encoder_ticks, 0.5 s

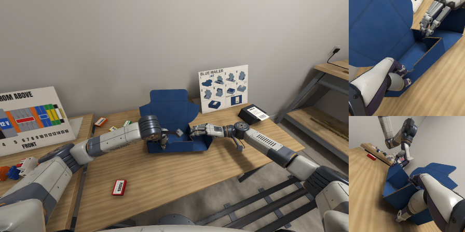R joints 37 49 -57 82 143 -56 -98, 509 -140 52, 6 64 -77, 7 76 64, 96, tips 15 -12 123, 21 106 124, 4 106 125, -12 107 121, -28 103 103. L joints 51 31 -66 120 40 -95 65, 440 53 86, -24 0 -97, -96 17 23, 0, tips 16 -43 124, 21 -56 126, 4 -53 124, -13 -49 122, -27 -51 110. Torso joints 681. Base. Head 0 45. Camera 131 0 615, 71 0 -71, 0 -100 0
2474,2605,1400,2982,3677,1412,930,96,15,-12,123,21,106,124,4,106,125,-12,107,121,-28,103,103,2624,2401,1294,3419,2505,966,2791,0,16,-43,124,21,-56,126,4,-53,124,-13,-49,122,-27,-51,110,681,0,0,2048,2047,2560

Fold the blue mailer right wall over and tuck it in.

2479,2602,1399,2995,3668,1425,945,96,15,-13,123,21,106,124,4,106,125,-12,107,121,-28,105,103,2585,2410,1249,3391,2448,1030,2795,0,20,-79,103,19,-32,115,4,-45,120,-11,-44,119,-27,-51,110,681,0,0,2048,2047,2560
